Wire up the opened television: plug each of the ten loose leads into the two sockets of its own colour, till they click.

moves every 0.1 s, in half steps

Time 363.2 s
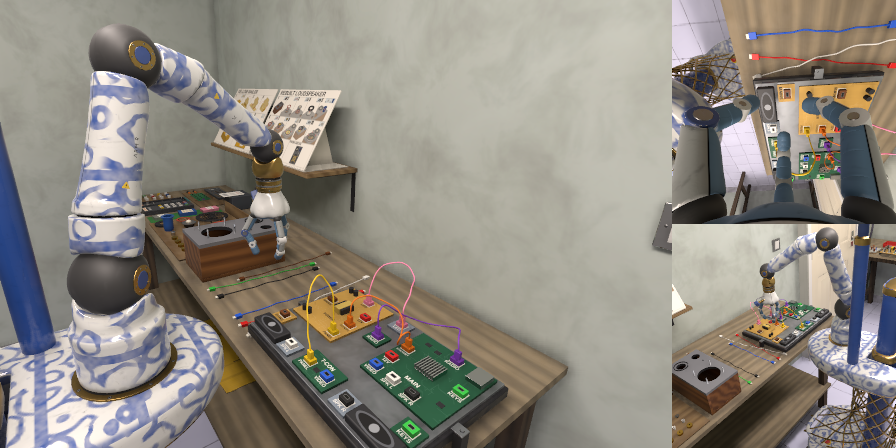C519 R461592467502600500599498513052t500461646i528516647m472516647e421489408

R407534545499430502500
R415556541499434502500
R435584534499444502500
R453604523501454503500
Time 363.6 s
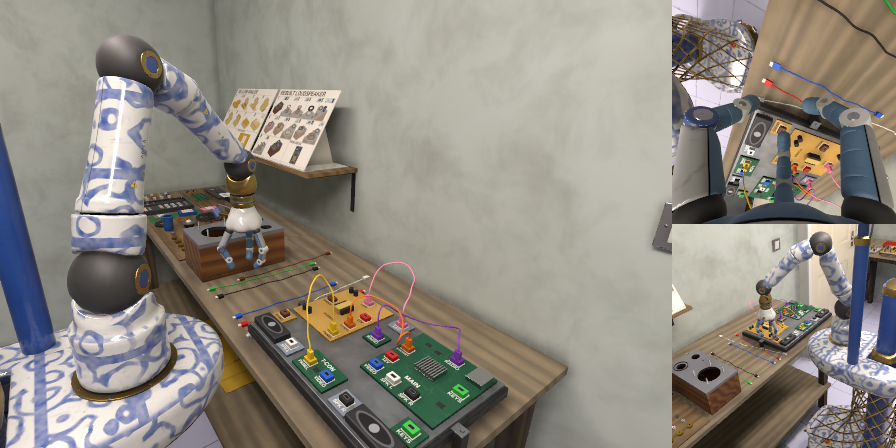C519 R444607475501600500582500557052t500461646i528516647m472516647e419492415

R474606514501472503500
R490598505502488501500e503536567
R497586501
R501572498
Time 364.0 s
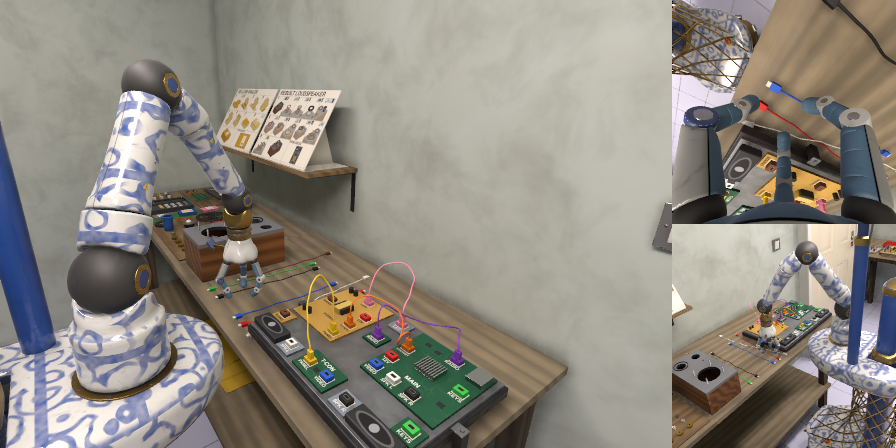C519 R442628476500600500576500565052t500461646i528516647m472516647e419499430

R503554499
R502538501
R502520501
hold
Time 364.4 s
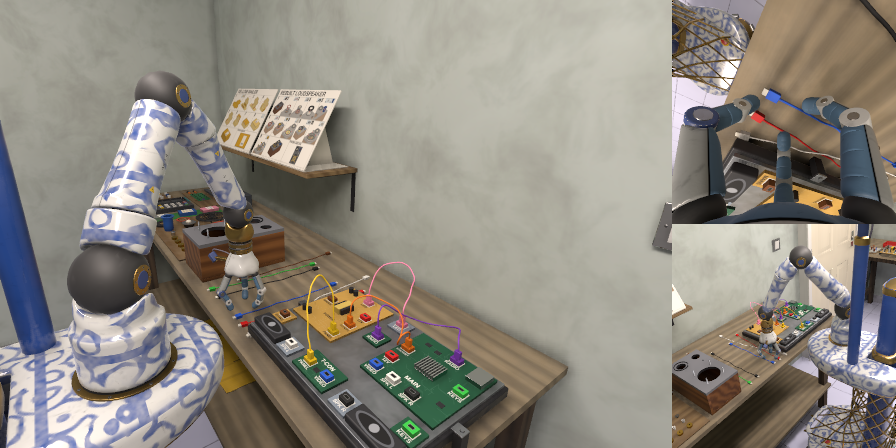C519 R442635476500600500577500564052t500461646i528516647m472516647e422504436

hold
hold
Ri499500500m501500500
hold
hold
hold
Ri499499500
Rm501499500
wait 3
R500510500499500502500i495497501m505497501
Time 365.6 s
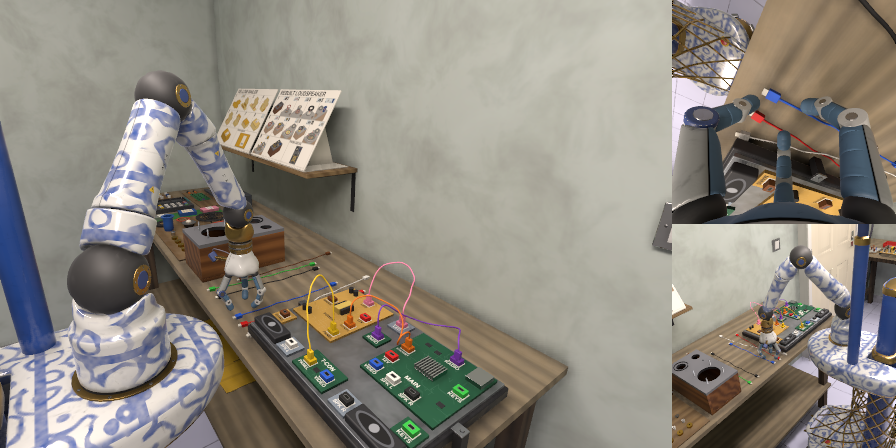C519 R442635476500600500577500564050t500461646i526515647m474515647e422504436

R501518503497502503500
R502522505i495497501m505497501
R501524504i495497501m505497501
R501522503i495497501m505497501
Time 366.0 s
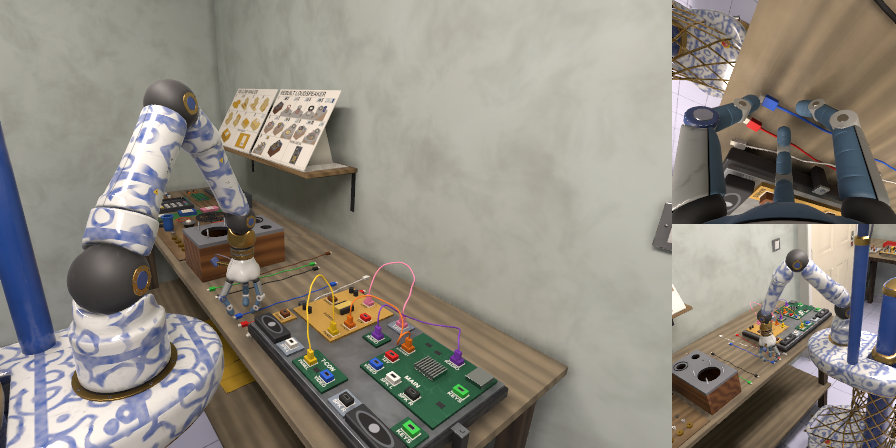C519 R442640477499600499577502563041t500461646i520512648m480512648e423507440

R502520501i495497501m505497501
R500514500i494496499m507496499
R498508499i493496498m508496498
R500504500i492496498m508495498
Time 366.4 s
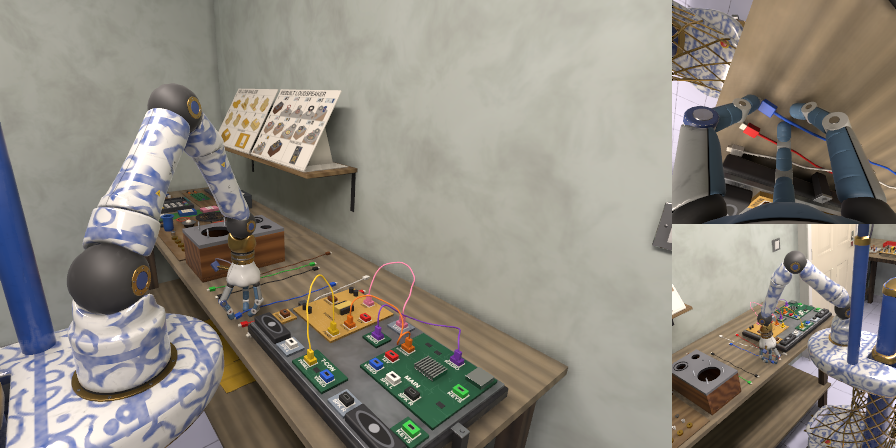C519 R442643477499600499577501563030t500461646i513508647m488507648e424509442

Rt500500501i493496498m508495498
Ri493496498m507495498
Rt500501501m508495497
Rt500501500m504498498
